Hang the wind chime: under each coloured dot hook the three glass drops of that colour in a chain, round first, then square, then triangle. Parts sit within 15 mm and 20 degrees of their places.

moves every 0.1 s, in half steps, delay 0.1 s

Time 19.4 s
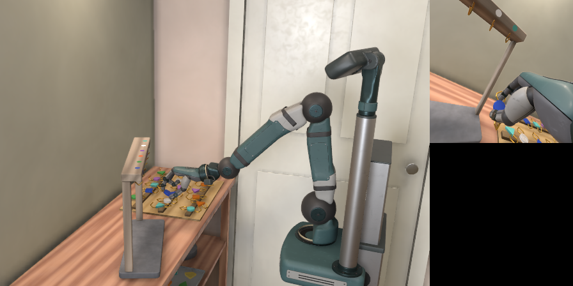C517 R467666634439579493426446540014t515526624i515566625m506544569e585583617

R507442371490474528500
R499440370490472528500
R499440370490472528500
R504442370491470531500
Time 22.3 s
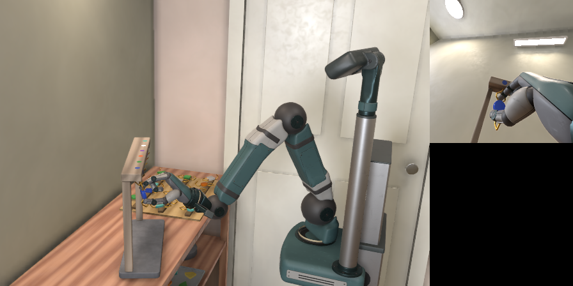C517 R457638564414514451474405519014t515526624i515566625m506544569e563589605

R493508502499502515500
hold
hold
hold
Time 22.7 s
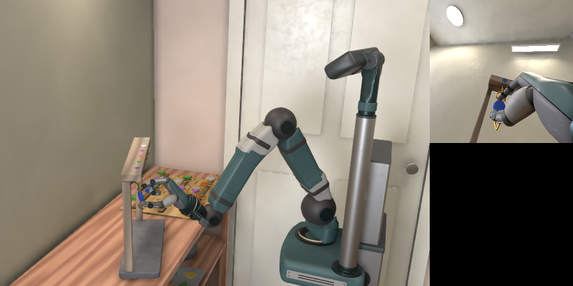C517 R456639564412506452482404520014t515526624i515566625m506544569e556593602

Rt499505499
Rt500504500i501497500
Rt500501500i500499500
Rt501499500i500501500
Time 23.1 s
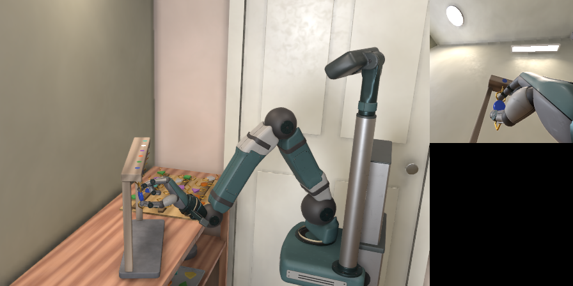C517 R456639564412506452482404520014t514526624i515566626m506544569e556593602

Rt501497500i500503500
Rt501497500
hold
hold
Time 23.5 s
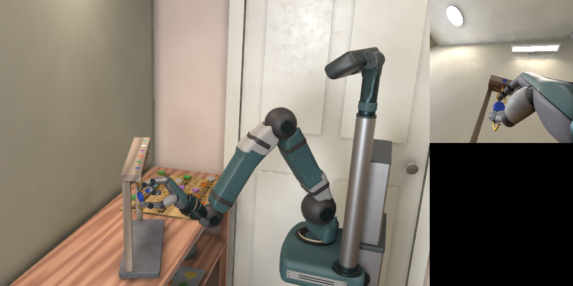C517 R456639564412506452482404520019t515523624i515569626m506544569e556593602

R500500500i500502500m500500501
Rm500500502
hold
Rm500500502
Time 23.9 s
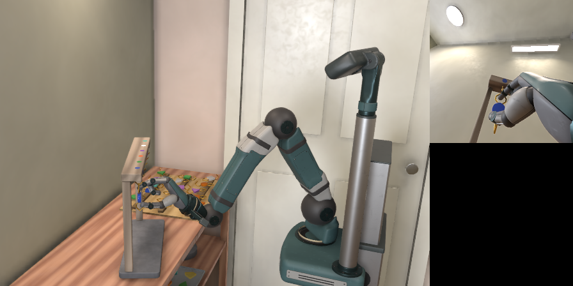C517 R456639564412506452482404520020t516522624i515570626m506544570e556593602

R508496501m500500502
R516492502i500502500m500500502
R531488502i500501500m500500502
R539488503500498500500m500500502
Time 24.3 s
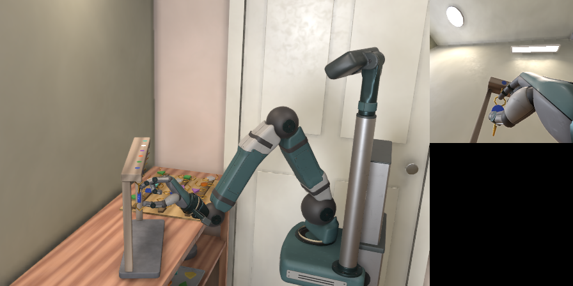C517 R458638564412506452482404520020t516522624i515572626m506543572e557592603

R537492503
R527498501500498500500
R515502501m500500501
hold
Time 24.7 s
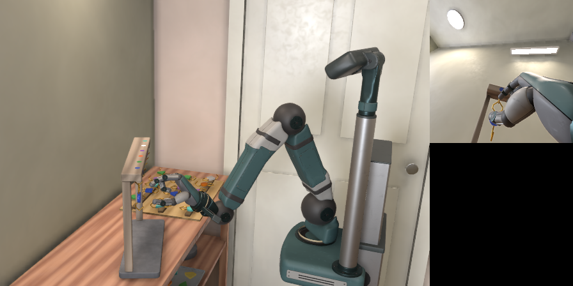C517 R465637564413506451482404520020t516522624i515572626m506543574e562590604

hold
hold
R503502516499502496500t500497500i500502500
R506504538500506487500
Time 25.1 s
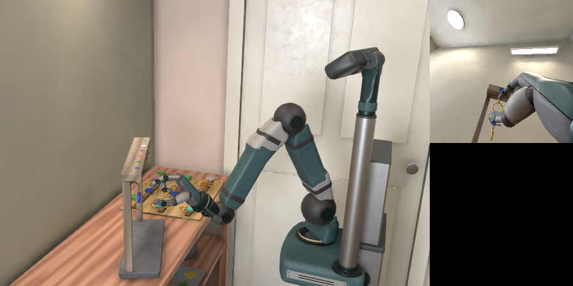C517 R465637565413507451482404520020t516522624i515572626m506543574e563589604

R509504565501510479500i500502500
R510506584501514473500
R509512607499520468500
R508516626496524463500
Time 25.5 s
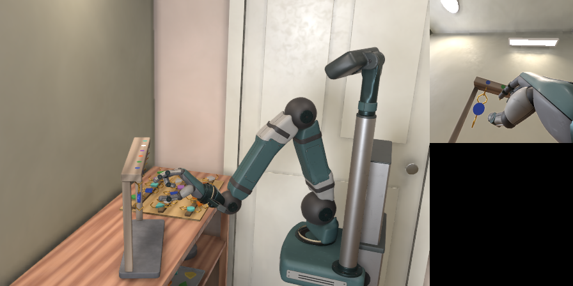C517 R467639582411523460466409522024t515520624i515574626m506543574e575585611

R506522634493526459500
R501528634489528458500
R494534636487530459500
R490540636484530462500
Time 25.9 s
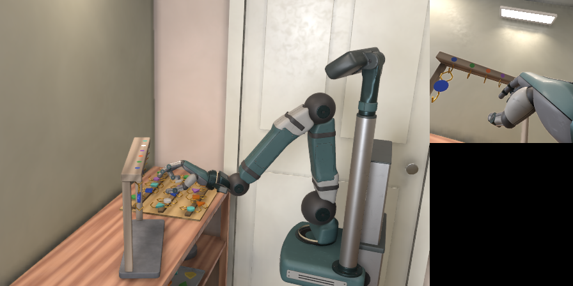C517 R468645605414543472449421534024t515520624i515574626m506543574e587583614

R483548632479530465500
R475554629475530468500
R467558628475530470500
R461558628473528474500
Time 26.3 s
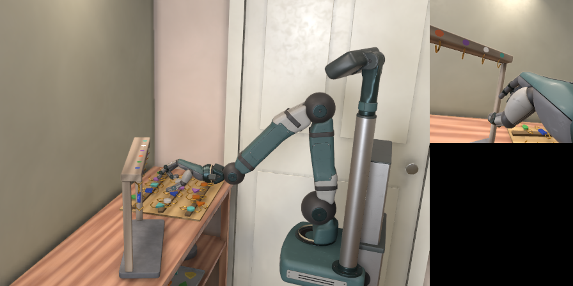C517 R464656630422559480442441556024t515520624i515574626m506543574e587583616

R453558626473528475500
R446556623473528475500
R438550622472526477500
R432546620472526477500
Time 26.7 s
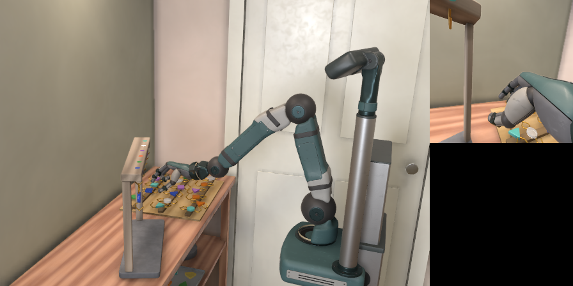C517 R454668654430569481445465576024t515520624i515574626m506543574e573586622

R425544616471524479500
R426542607473522482500
R432540595476520485500
R442538581481516487500
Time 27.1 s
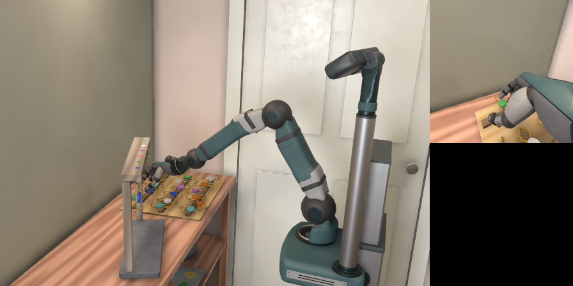C517 R439677675437574477455489589024t515520624i515574626m506543574e557593631

R456538565486512491500
R466538547489510494500
R481532529
R490524516498504499500
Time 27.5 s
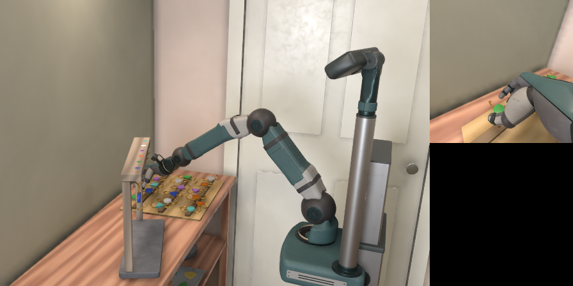C517 R431684687440576475462501593024t515520624i515574626m506543574e545602639

R497512508
R499506502500500500500
hold
hold
R497508503
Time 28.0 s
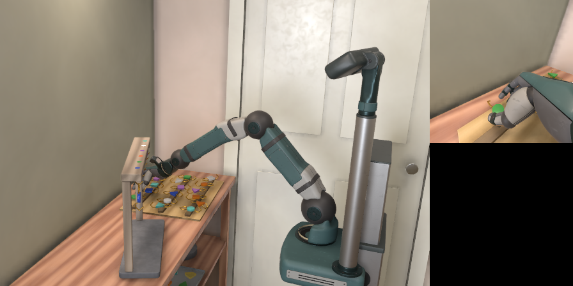C517 R430687688440576475463502593024t515520624i515574626m506543574e543605641

R494518506
R494526506
R496528505
R497524503500500500500
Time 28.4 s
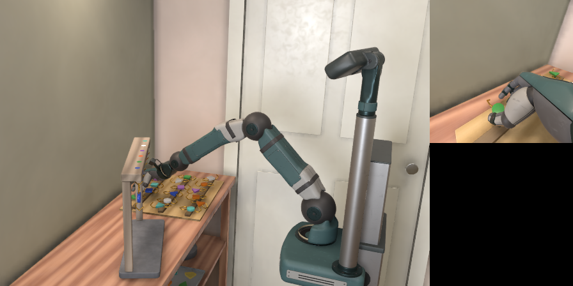C517 R429690689440576475463502593024t515520624i515574626m506543574e541607642

R497520503t500506500i500493500
R499516502t500502500i500497500
R500510500t500505499i500495499m500500498
Rt500504500i500494500m500501500
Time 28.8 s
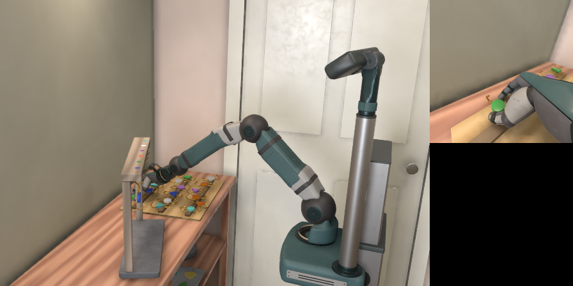C517 R429694689440576475463502593019t516523624i515570626m506543574e540609643

Ri500495500
Rt500499500i500499500m500500501
Rt500502500i500498499m500500499
Rt500502499m500500497
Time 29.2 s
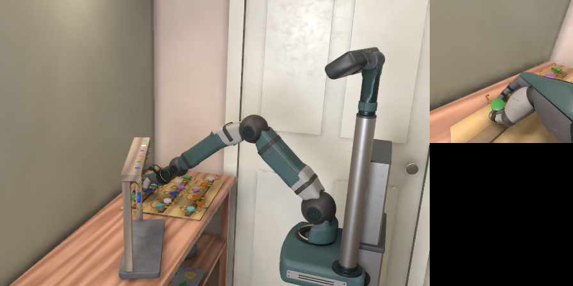C517 R429695689440576475463502593017t516524624i515568626m506544574e539609643

Rt500505499i500496499
R500498500m500500497
R503488499m500500497
R505474498503498499500
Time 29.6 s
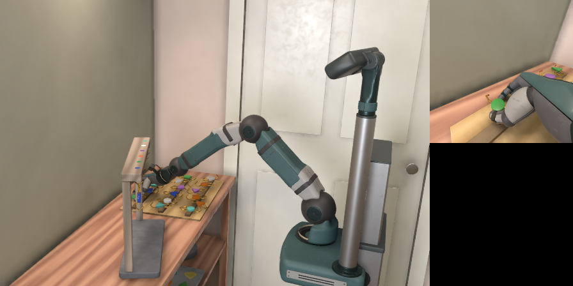C517 R429695689440576475463502593016t515525624i515567625m507544571e540609643

R513460488508492496500
R521450476515486493500
R538444458526474488500
R554442445536464483500
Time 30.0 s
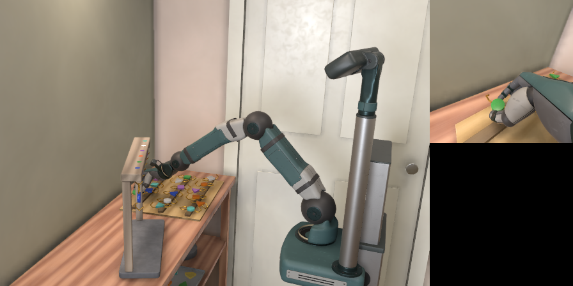C517 R431688687443579476458498591016t515525624i515567625m507544569e544604640

R568448429545456480500
R574456416550448478500
R575462408554444474500
R575462403555442475500
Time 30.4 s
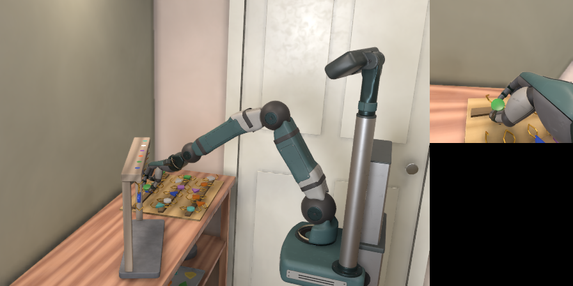C517 R447677672462592490429478567016t515525624i515567625m507544569e562590629

R568460397553440476500
R563458389551438476500
R553454381549434477500
R544450376547432476500
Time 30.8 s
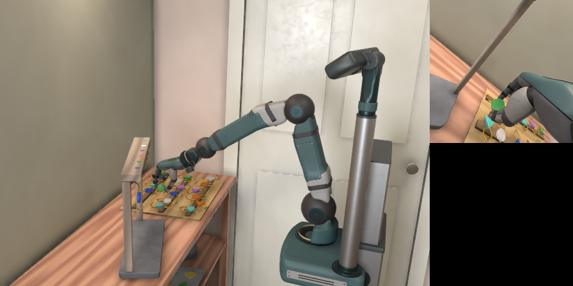C517 R460670655476596510407474527016t515525624i515567625m507544569e575585621

R532446369542432477500
R520442365540430476500
R515442363538428475500
R513446367537428475500
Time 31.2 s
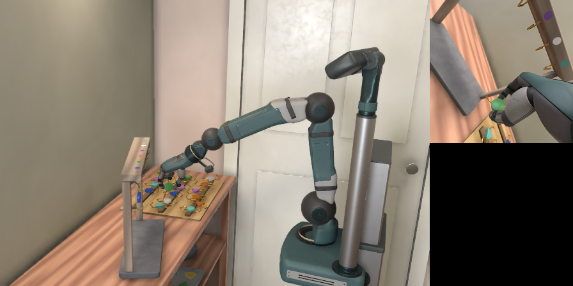C517 R467659631480593531404488474016t515525624i515567625m507544569e587583616

R512448371537428475500
R509450374536428477500
R507452377533428478500
R507454384533430478500
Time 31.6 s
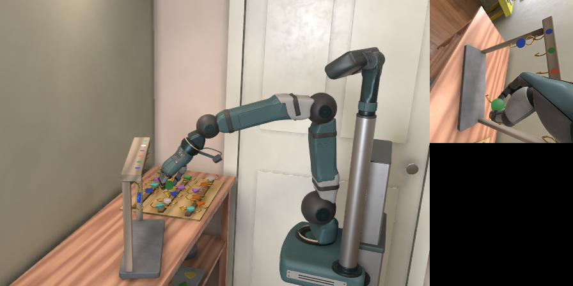C517 R470646604475585546434519427016t515525624i515567625m507544569e586583614

R503460395530434481500
R497464406525442483500
R489470422520454486500
R482476436515464488500
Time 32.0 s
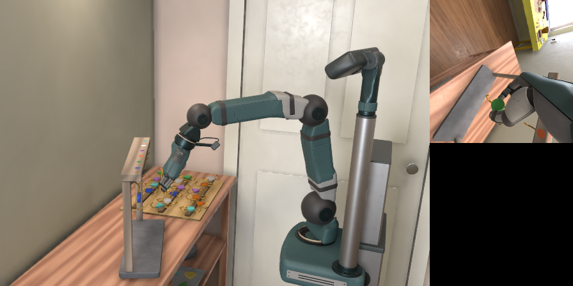C517 R470639587465580549470540414016t515525624i515567625m507544569e579584611

R479486458509478493500
R480494478505488498500
R488498492
hold
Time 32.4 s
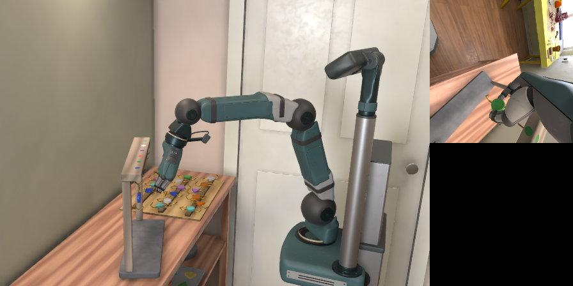C517 R466635578461578549488548413016t515525624i515567625m507544569e570587606

hold
hold
R494500500
R485498499
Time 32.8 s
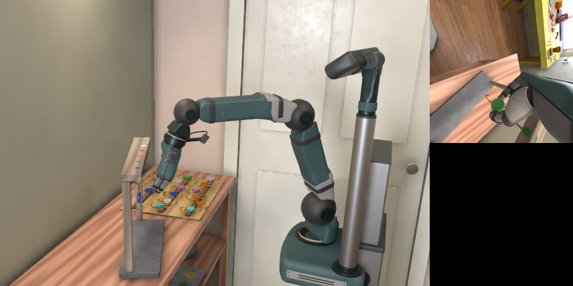C517 R465635577460578549489548413016t515525624i515567625m507544569e570587606

R479498499
R477498500499502502500
R476500502499500504500
R476500502500500506500
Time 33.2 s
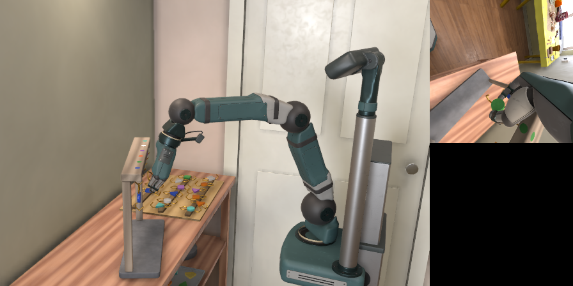C517 R461635577460578549488548413016t515525624i515567625m507544569e566588605

R478504503499498508500
R480506503500496513500
R484510503500492519500
R489512502500490523500
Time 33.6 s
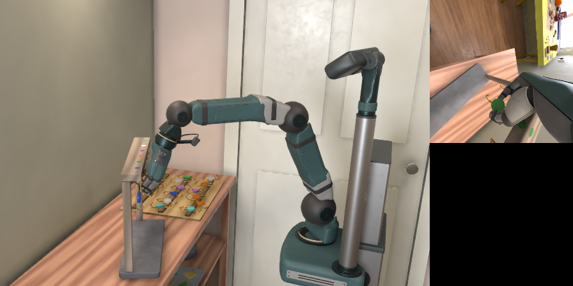C517 R456636578452574547486546413016t515525624i515567625m507544569e566588605

R493514502500488525500
R494514500500490523500
R496512501500492519500
R498508499499494515500
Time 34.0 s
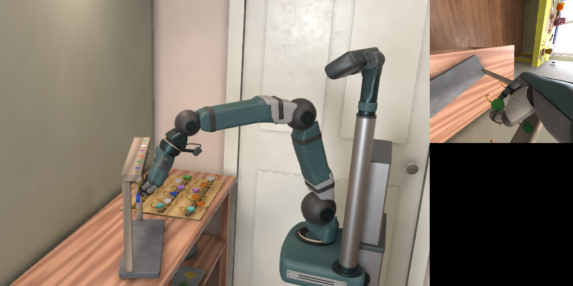C517 R454639578439566543485544412016t515525624i515567625m507544569e571586607

hold
hold
hold
R500500500500500500500
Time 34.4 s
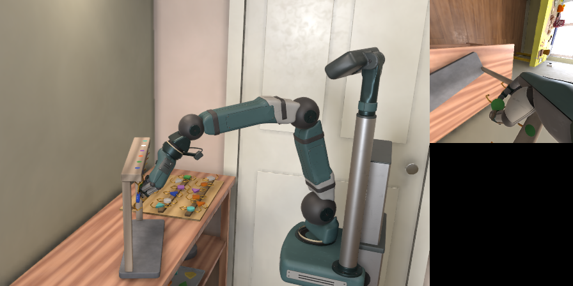C517 R453639578435563542485543411016t515525624i515567625m507544569e573586608

hold
Rt499503500
Rt500501500i500499500
Rt500499500i500501500
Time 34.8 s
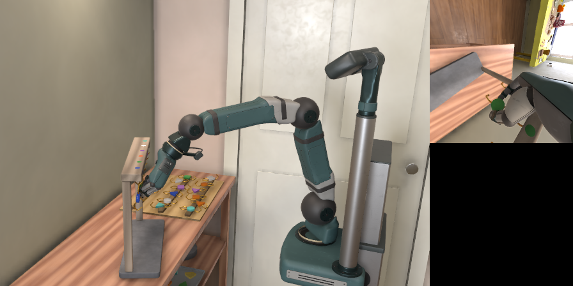C517 R453639578435563542485543411016t515525624i515567625m507544569e573586608

Rt500497500i500503500
Rt500497500i500503500
Ri500503500
Ri500503500m500500501
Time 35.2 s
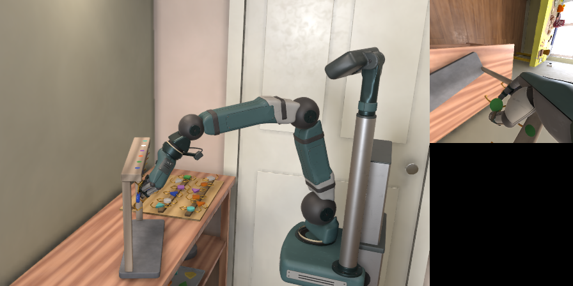C517 R453639578435563542485543411021t515522624i515570625m507544569e573586608

Rm500500502
Rt500499500m500500504
R508502501m500500504
R522504504498502499500t500498500i500502500
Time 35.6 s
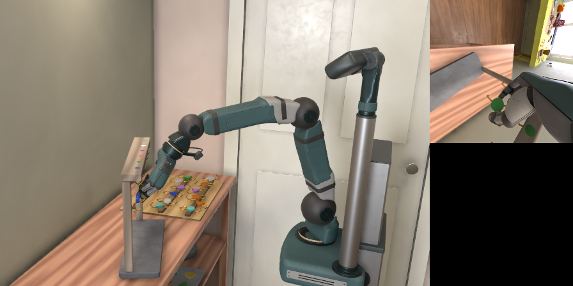C517 R454639578435563542485543411022t515521624i515573625m507544571e573586608

R536508519494510500500
R545514539487520502500m500500501
R544520569478534503500
R541522593471548503500
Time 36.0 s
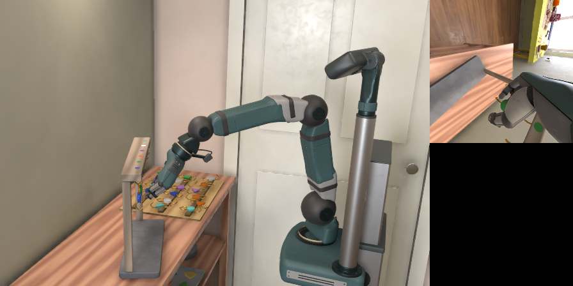C517 R461642583438565544476537410024t515520624i515574625m507544574e580584610

R533526616465560503500
R530528631461568503500
R526532641460572505500
R527534645459574507500
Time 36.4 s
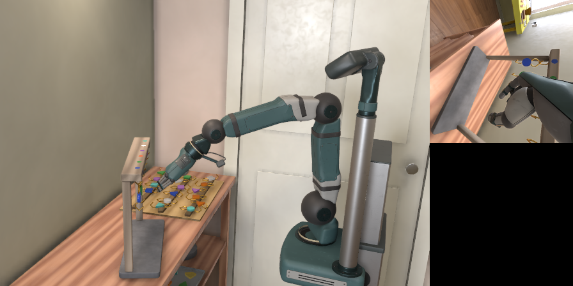C517 R470649610460578548433511426025t515520624i515574625m507544574e594583615

R528536648459574507500
R530538649459574509500
R531542647461574509500
R535546648461574509500
